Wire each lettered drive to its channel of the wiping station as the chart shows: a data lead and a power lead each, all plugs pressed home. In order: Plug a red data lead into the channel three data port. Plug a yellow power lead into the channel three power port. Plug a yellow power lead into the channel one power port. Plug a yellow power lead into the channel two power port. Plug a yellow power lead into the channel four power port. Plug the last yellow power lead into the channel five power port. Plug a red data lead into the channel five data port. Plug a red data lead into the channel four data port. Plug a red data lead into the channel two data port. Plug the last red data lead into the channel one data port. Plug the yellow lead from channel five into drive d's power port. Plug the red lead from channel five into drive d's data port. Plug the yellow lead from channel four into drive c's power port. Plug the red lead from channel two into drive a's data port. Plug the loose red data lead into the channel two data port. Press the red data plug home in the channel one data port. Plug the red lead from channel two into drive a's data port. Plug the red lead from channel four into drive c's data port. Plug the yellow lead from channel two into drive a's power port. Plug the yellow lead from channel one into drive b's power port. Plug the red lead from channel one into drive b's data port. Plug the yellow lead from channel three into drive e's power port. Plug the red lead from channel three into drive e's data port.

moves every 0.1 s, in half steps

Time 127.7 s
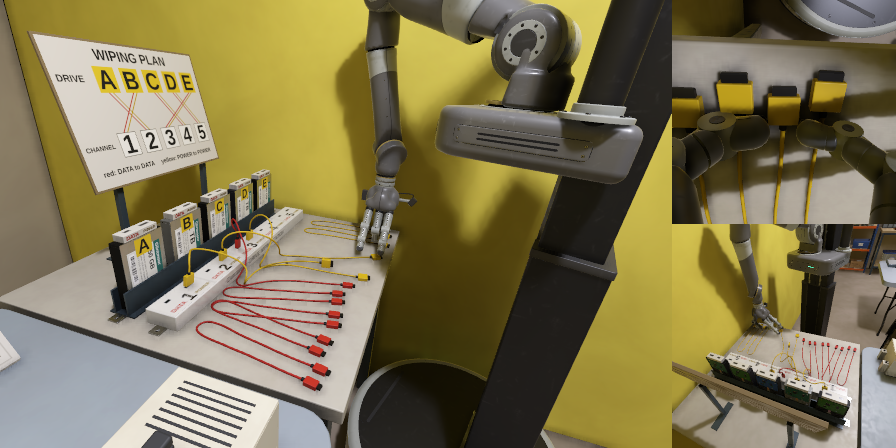C523 R542610488499600494471494404019t500477658i530624657m500519660r470625657e527444484

Rt500499500m500499500
Rt500503498i500498502m500495497r500497503
R500500500i500495504m500494497r500495505
R500490500i500494505r500494505
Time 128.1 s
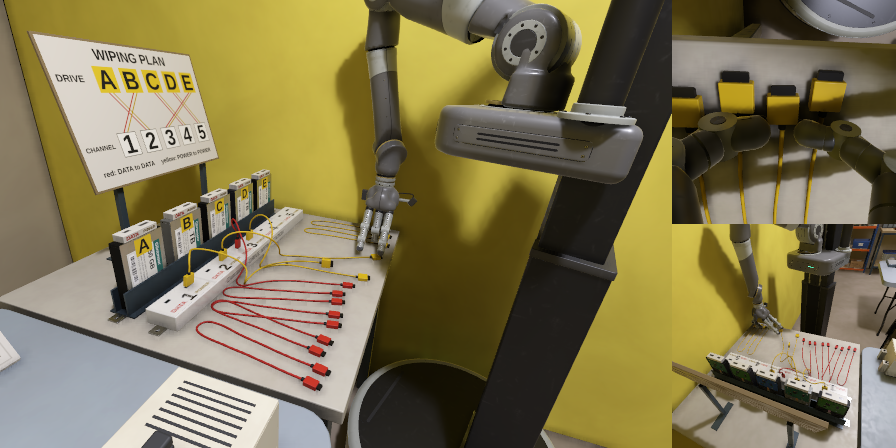C523 R542610488499600494471494404017t500478658i530623659m500518659r470623659e527443484

R502474499i500494505r500497502
R500454500t500504498i500495504m500494498r500499501
R498442501i500493505m500493497r500501499
R500450500t500505498i500492506m500492497r500499501
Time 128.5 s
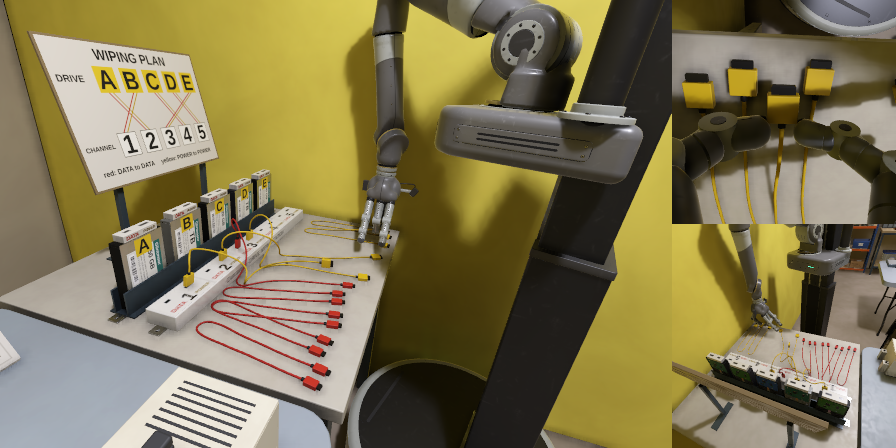C523 R542601488499600494471494404016t500478658i530615664m500517660r470617664e534433484

R500468500t500506497i500492505m500491496r500496503
R500486500i500492505m500490496r500495504
Ri500492505r500495503
Ri500492505r500496503
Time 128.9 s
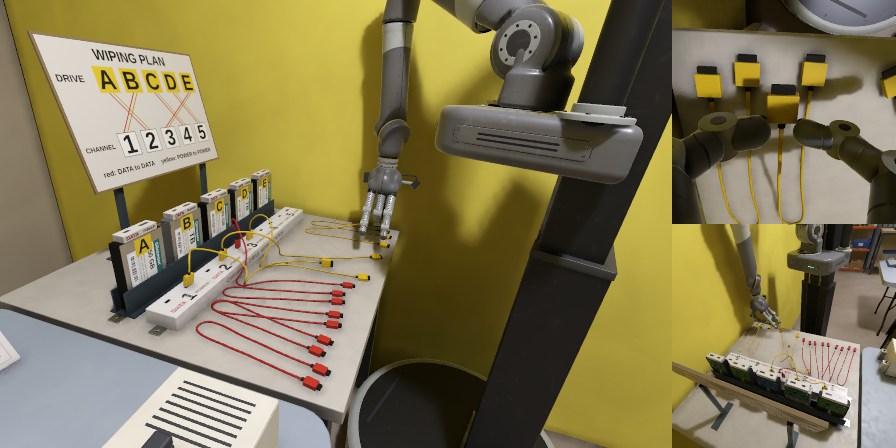C523 R542596488499600494471494404016t500478658i530607670m500517660r470613667e540428486

Ri500492504r500496503
R499500496r500494504
R489502489498500501500i500496502r500498501
R475506480i500497501
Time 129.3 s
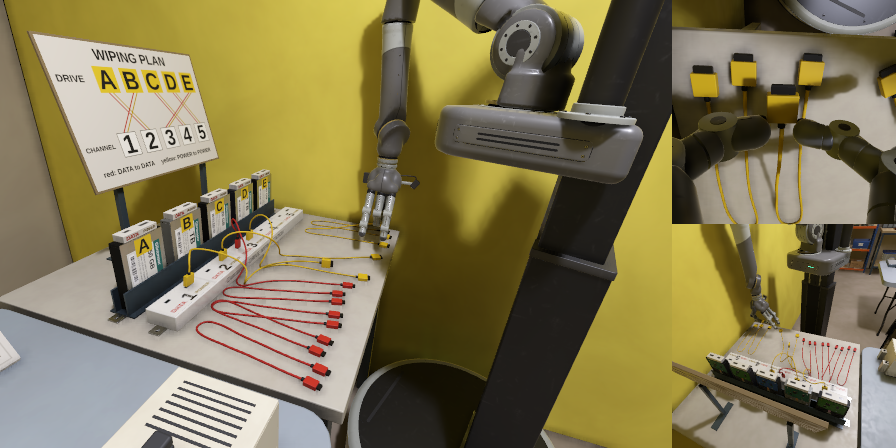C523 R541596487498600494471493404016t500478658i530597675m500517661r470606671e540429486

R452510465496500501500r500499500
R433514449493500503500r500496502
R436524452494500502500r500495503
R451534463494500502500t500507497m500490494r500494503
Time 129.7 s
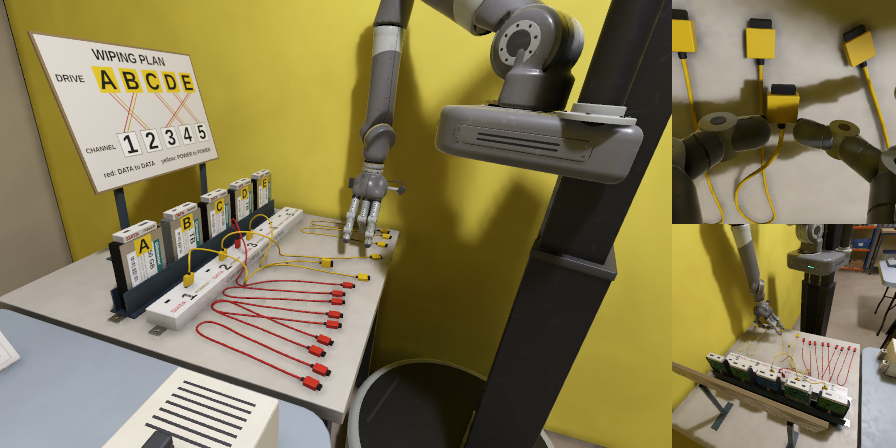C523 R528600478497599490471490405016t500478658i530595676m500517661r470604672e535433485

R472542477t500508496m500488493
R493544494t500509495m500486492
R499532503t500510495m500484491r500497501
R499516503t500508496m500487493
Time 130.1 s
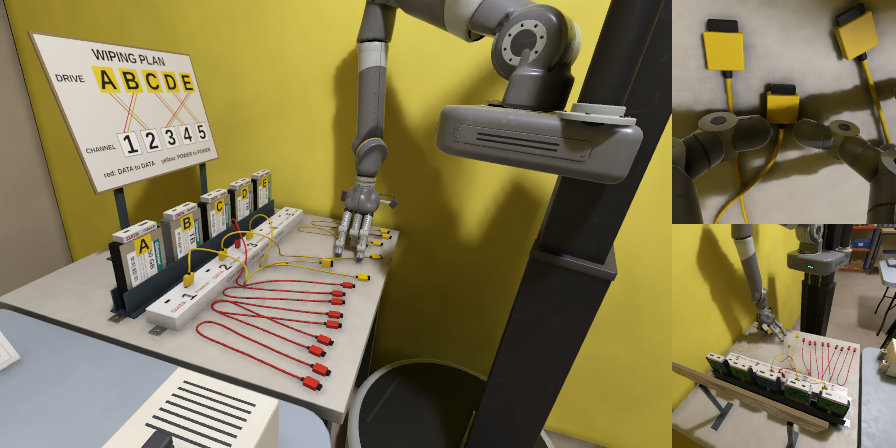C523 R525608475497599488471488405016t500478658i530595676m500517660r470599675e526441482

R501506502t500503499m500495498r500501500
Rt500499500m500501500
Rt500497501m500502500
Rt500496500m500503499
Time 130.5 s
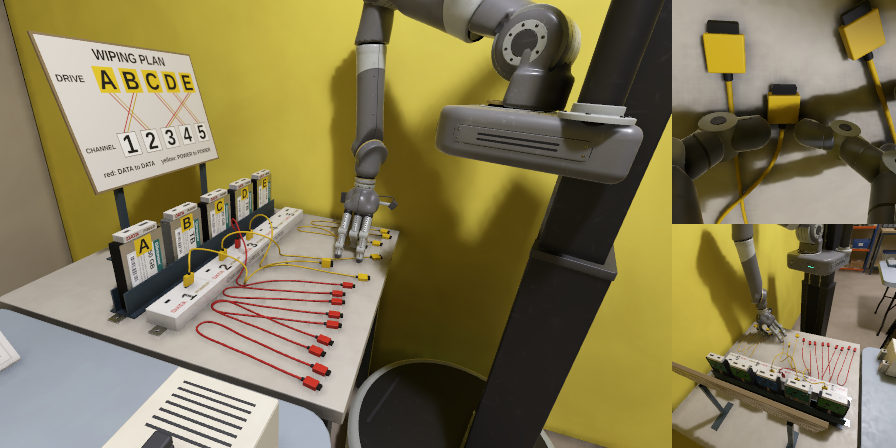C523 R524610475497599488471488405017t500477658i530595676m500518661r470600675e525442482

Rt500494500m500505500
Ri500514493m500507500r500512493
Rt500497500i500517491r500518488
Rt500499500i500516490r500518488
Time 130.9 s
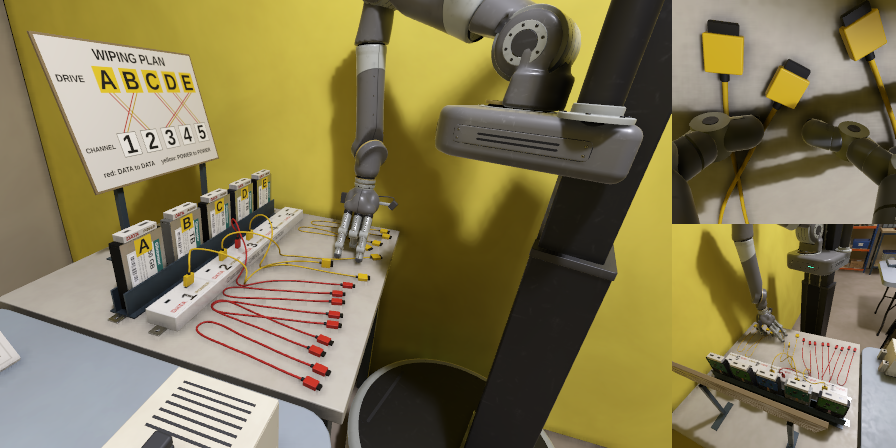C523 R524610475497599488471488405029t500472658i530606671m500525661r470610669e525442482

Ri500516489r500511491
Ri500513491r500508493
Ri500509493r500506495
hold
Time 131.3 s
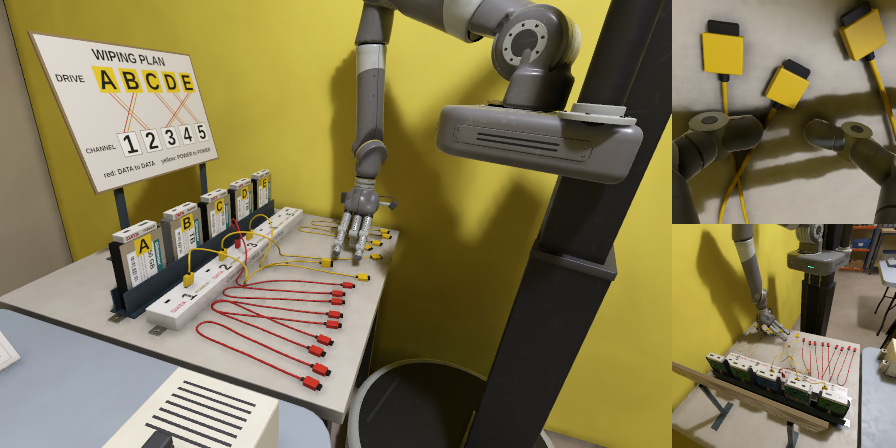C523 R524610475497599488471488405031t500472658i530622659m500526661r470623658e525442482

Ri500503497
hold
R500496500
R500484500502500499500i500504496
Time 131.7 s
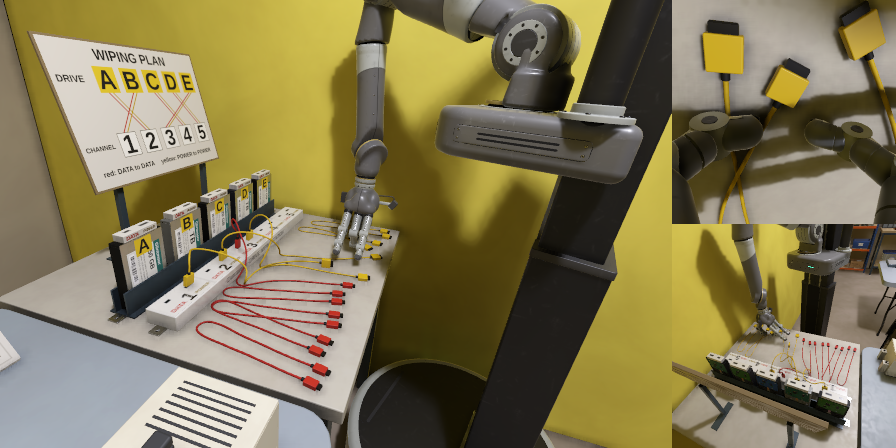C523 R525609475497599488471488405031t500472658i530622660m500526661r470625657e525442482

R500468500506500498500
R499452498507508497500
R499446498507520497500
R500462500506540498500
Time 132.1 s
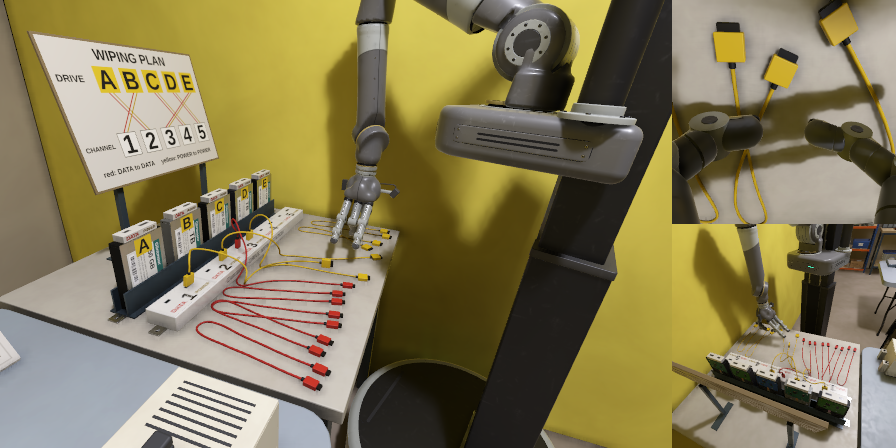C523 R524599475497600494460494408031t500472658i530622659m500526661r470625657e525432474

R500484500502558499500
R500496500500566500500
R503498501500568500500
R503498501500570500500
